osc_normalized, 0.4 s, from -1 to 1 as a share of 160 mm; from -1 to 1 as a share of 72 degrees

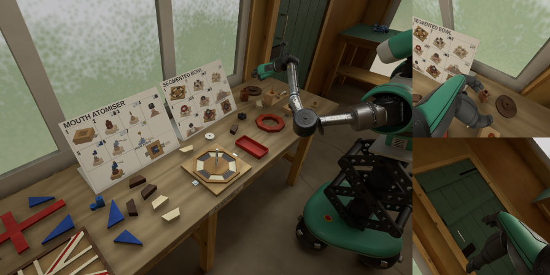R 268 -519 333, 88 46 -6, 45 -81 38, 96, tips 15 -12 123, 21 106 124, 4 106 125, -13 107 122, -28 104 102. L 684 162 208, 41 -57 -71, -73 -67 11, 64, tips 15 -8 124, 24 -86 126, 6 -86 125, -10 -40 66, -22 -39 60. Base. Camera -19 1269 789, 56 -54 -63, -69 -73 1

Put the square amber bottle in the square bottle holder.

[0.000, 0.000, 0.000, 0.000, 0.000, 0.000, -1.00, 0.000, 0.000, 0.000, 0.000, 0.000, 0.000, 0.000, 0.000, 0.000, 0.000, 0.000, 0.000, 0.000, 0.000, 0.000, 0.343, 0.083, -0.375, 0.126, 0.064, 0.121, -0.32, 0.000, 0.000, 0.000, 0.000, 0.000, 0.000, 0.000, 0.000, 0.000, 0.000, 0.000, 0.000, 0.000, 0.000, 0.000, 0.000, 0.000, 0.000]
